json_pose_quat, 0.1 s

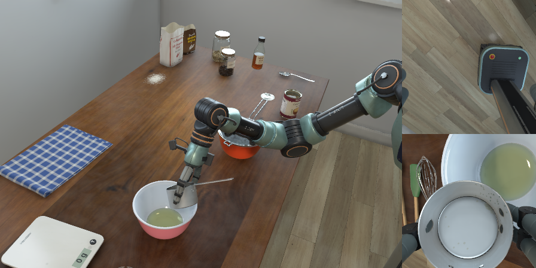R 614 -304 160, 40 30 -87, -54 -69 -48, 71, tips 0 -48 145, 12 40 146, -12 41 146. L 314 326 345, 0 0 -100, 0 -100 0, 126, tips 0 75 145, 12 -74 147, -12 -74 147. Camera 871 367 899, -32 -74 -60, -93 35 7
{"right": {"position": [0.614, -0.304, 0.160], "rotation": [0.216, -0.907, 0.332, -0.140], "gripper": 0.071, "thumb": [0.000, -0.048, 0.145], "index": [0.012, 0.040, 0.146], "middle": [-0.012, 0.041, 0.146]}, "left": {"position": [0.314, 0.326, 0.345], "rotation": [0.001, 1.000, 0.000, -0.001], "gripper": 0.126, "thumb": [0.000, 0.075, 0.145], "index": [0.012, -0.074, 0.147], "middle": [-0.012, -0.074, 0.147]}}

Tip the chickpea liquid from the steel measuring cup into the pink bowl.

{"right": {"position": [0.587, -0.334, 0.162], "rotation": [0.148, -0.925, 0.305, -0.173], "gripper": 0.056, "thumb": [0.000, -0.023, 0.142], "index": [0.012, 0.020, 0.143], "middle": [-0.012, 0.021, 0.143]}}
